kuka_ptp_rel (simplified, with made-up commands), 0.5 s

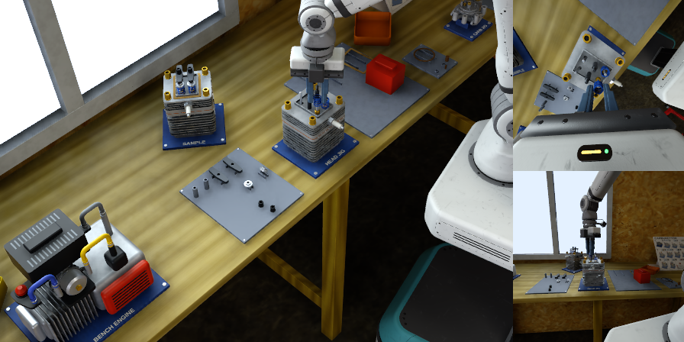R joints -25 9 114 0 58 89, 449 182 180, 0 0 -100, -89 -45 0, 18. Torso joints 464. Base. Camera -150 1203 1247, 41 -53 -74, -83 -56 -6

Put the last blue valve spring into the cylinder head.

PTP_REL {A1 0.07, A2 1.65, A3 1.79, A4 0.00, A5 -3.44, A6 -0.07}
GRIP(13.3)
